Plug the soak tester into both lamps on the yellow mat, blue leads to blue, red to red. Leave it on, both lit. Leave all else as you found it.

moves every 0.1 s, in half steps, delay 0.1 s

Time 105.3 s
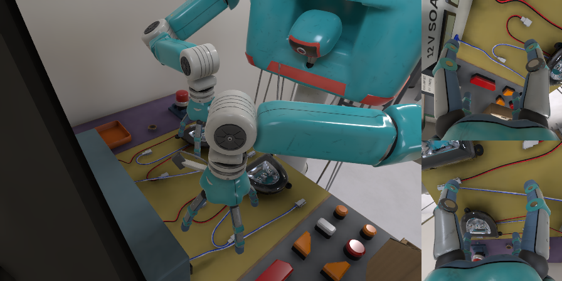C539 R499604379505600501403504526126t500427623i572500623m500572623r428500623e465561443 L512601315500600500459500591126t500573623i573500623m500427623r427500623e584545314

R468502508498506510500e505514519
R487500506
hold
hold
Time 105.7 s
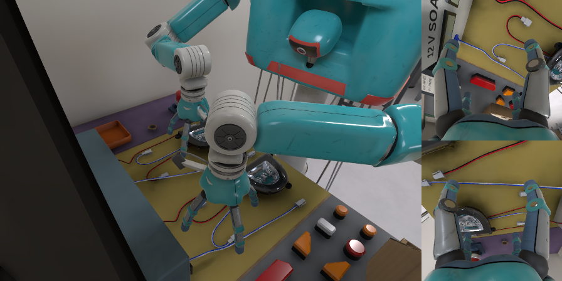C539 R494604380500600500404500528126t500427623i572500623m500572623r428500623e465562446 L512601315500600500459500591126t500573623i573500623m500427623r427500623e584544314

hold
hold
Ri502500499r498500499
Ri508500496r492500496
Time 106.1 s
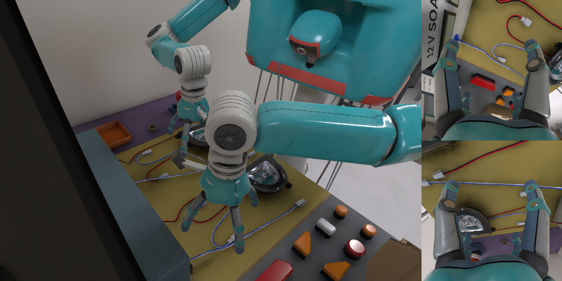C539 R494604380500600500404500528126t500427623i573500623m500572623r427500623e465562446 L512601315500600500459500591126t500573623i573500623m500427623r427500623e584544314

Ri516500491r484500491
Ri516500491r484500491
hold
Ri510500493r490500493
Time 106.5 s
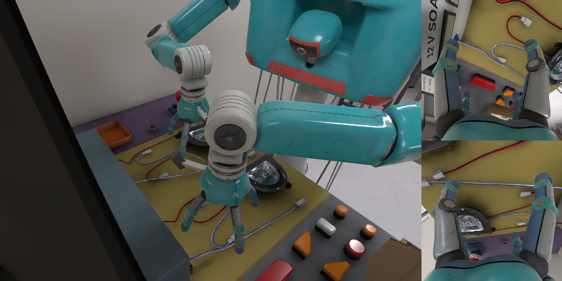C539 R494604380500600500404500528126t500427623i589500615m500572623r411500615e465562446 L512601315500600500459500591126t500573623i573500623m500427623r427500623e584544314

Ri508500494r492500494
hold
hold
R501500502t500508500m500492500 L501498502t500492500i491500500m500509500r509500500
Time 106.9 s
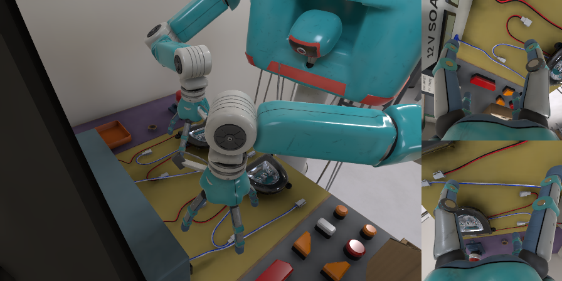C539 R494604380500600500404500528126t500427623i595500609m500572623r405500609e465562446 L512601315500600500459500591126t500573623i573500623m500427623r427500623e584544314

Rt500512500m500488500e494492499 L501500502t500488500i488500500m500512500r512500500
R501500502t500511500m500489500 Lt500489500i489500500m500511500r511500500
Rt500509499m500490499 Lt500491499i490500499m500510499r510500499
Rt500507500m500490500 Lt500494500i489500500m500511500r511500500
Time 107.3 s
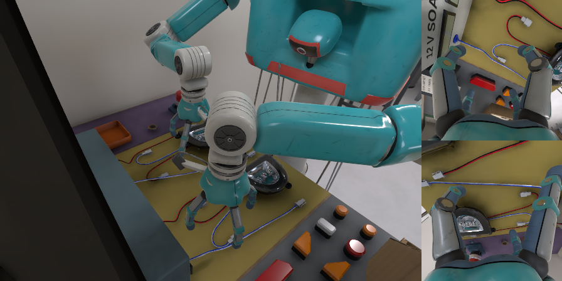C539 R494605379500600500404500528106t500441623i595500609m500559624r405500609e465561445 L512601315500600500459500591106t500560623i559500623m500441623r441500623e584545314

Rt500505500m500489500 Lt500495500i489500500m500511500r511500500
Rt500505500m500488500 Lt500495500i488500500m500512500r512500500
Rt500506500m500489499 Lt500494500i488500500m500512500r512500500 B500500497
Rt500507500m500489495 Lt500492500i488500500m500512500r512500500 B500500487
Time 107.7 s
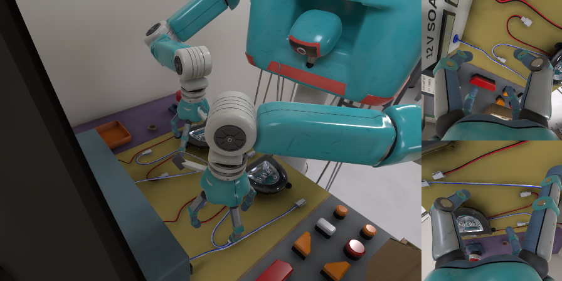C539 R494605380500600500404500528085t500448623i595500609m500546623r405500609e465561446 L512601315500600500459500591085t500553623i546500623m500454623r454500623e584545314

Rt500508500m500488491 Lt500491500i488500500m500512500r512500500 B500500473
Rt500508499m500487489 Lt500491500i488500500m500512500r512500500 B500499460
R501498504t500508497m500488492 L500496503t500492500i488500500m500512500r512500500 B500498450
Rt500509494m500489496 L498498501t500488500i495500500m500505500r505500500 B500496441
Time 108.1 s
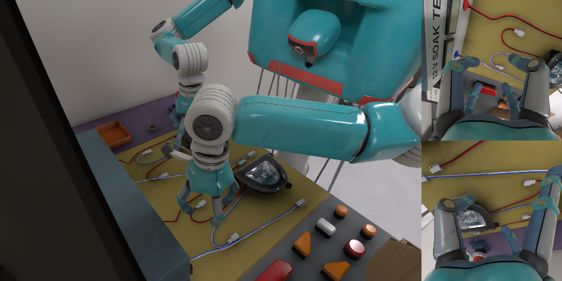C539 R491605389500600500408500539060t500458622i595500609m500530613r405500609e469561458 L502601323500600500470500595061t500542623i532500623m500468623r468500623e573545314

Rt500510491m500491498 Lt500488500i494500500m500506500r506500500 B500494433
R498498501t500512491 L498498501t500488500 B500492428
Rt500510494m500497500 L500498503t500497499i492500498m500508498r508500498 B500490427
Rt500508497m500498500 Lt500488496i479500492m500521492r521500492 B500487429
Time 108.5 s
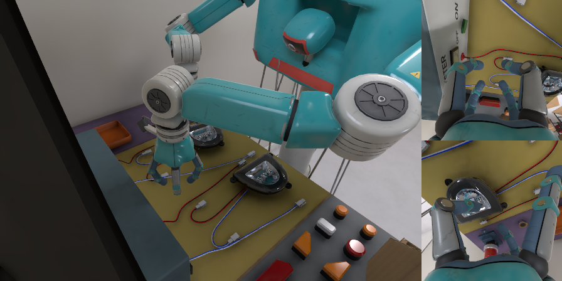C539 R487605408500600500418500557038t500471612i595500609m500522611r405500609e480561480 L483601341500600500491500600042t500529623i526500623m500474623r474500623e551545317

Rt500506499 Lt500496499i495500498m500505498r505500498 B501484433
Rt500505499 Lt500489496i489500495m500511495r511500495 B501482437
Rt500498500m500496498 Lt500502502i511500504m500489504r489500504 B501480446
Rt500502500m500500501 Li510500504m500490504r490500504 B501478453
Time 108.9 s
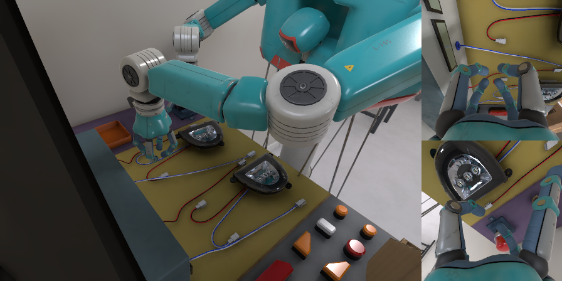C539 R487605425500600500430501571031t500477611i595500609m500521611r405500609e494561497 L471601359500600500509500600023t500521620i515500619m500485619r485500619e534545324

Rm500501500 B503476461
Rm500502501 B504474472
L498498501
R499496496 L501498494
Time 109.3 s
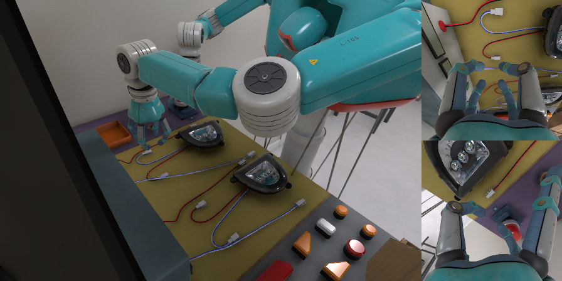C539 R487605433501600500437501577030t500478611i595500609m500521611r405500609e501561503 L466601369501600500518500598037t500525623i525500623m500475623r475500623e525545328

hold
hold
hold
hold
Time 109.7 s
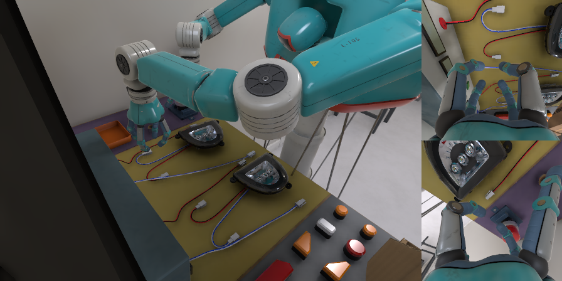C539 R488605432500600500436500577030t500479611i595500609m500521611r405500609e500561503 L466601368500600500517500599038t500525623i526500623m500474623r474500623e526545327

hold
R494518512500498500500 L503516500 B500500500
R489542524501496502500 L503538500
R495564525 L507554505500502500500
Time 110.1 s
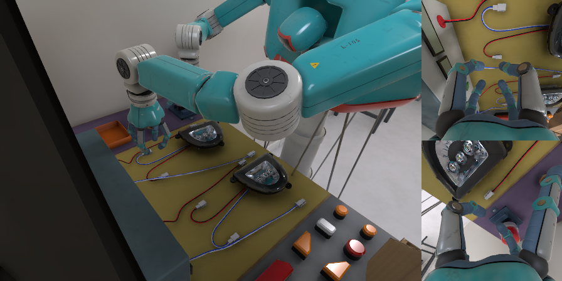C539 R487609434500600500435500576030t500479611i595500609m500521611r405500609e502562505 L467605368500600500518500598038t500525623i526500623m500474623r474500623e527546328

R499580511 L503568497500502500500
R498588501 L502576496
R503582497 L505574496
R511556494e520528486 L509564498500502503500
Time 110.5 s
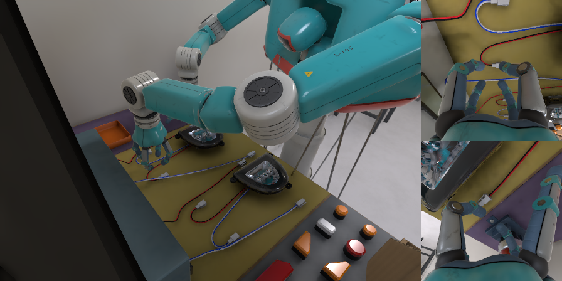C539 R485627435500600500435500576030t500479611i595500609m500521611r405500609e506567505 L467621367501600500518500598038t500525623i526500623m500474623r474500623e529552332

R517532489 L510554497
R514518486 L511536491
R511516488 L510518487
R506514492 L508512491
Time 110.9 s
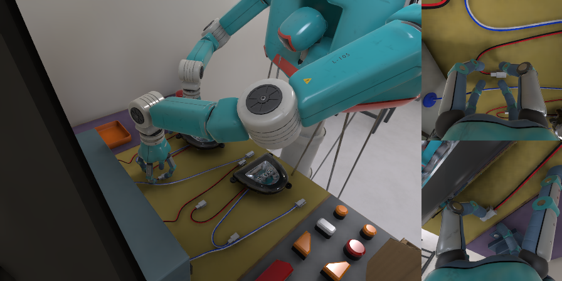C539 R488633432500600500435500576028t500480610i595500609m500521611r405500609e508571502 L469630365500600500519500598038t500525623i526500623m500474623r474500623e530556333

R504516499 L506510498
R503512503 L501506502
hold
Rm500499500
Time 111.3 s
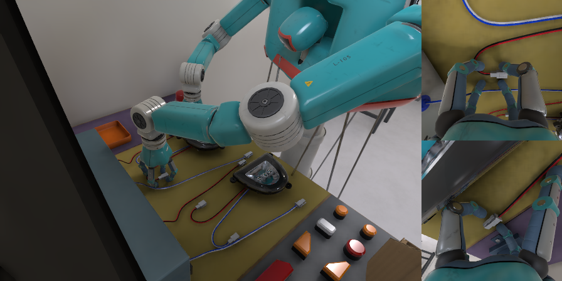C539 R488634432500600500435500576028t500480610i595500609m500521610r405500609e508571501 L469632365500600500519500598038t500525623i526500623m500474623r474500623e531557333

Rt500502500i499500501m500495499r501500501
Rt500504499i495500504m500493497r505500504
R501502504500498500500i493500506r507500506 L500498500
R497498505500494500500 L500500500t500499500i499500500m500501500r501500500
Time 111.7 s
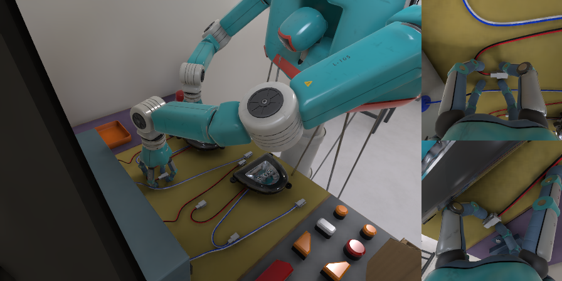C539 R488635432500600499435500576020t500483609i595500610m500516608r406500610e508571502 L469632365500600500519500598038t500525623i526500623m500474623r474500623e531557333

R497496505502494499500t500503499i494500505m500495499r506500504 Lt500491500i490500500m500509500r510500500
R498498504503496500500t500503499i493500506r507500505 Lt500488500i488500500m500512500r512500500
Rt500503499i493500506m500496499 L500500500t500488500i487500500m500513500r513500500
R501500502t500504500m500496499 Lt500498499i495500498m500504498r506500498
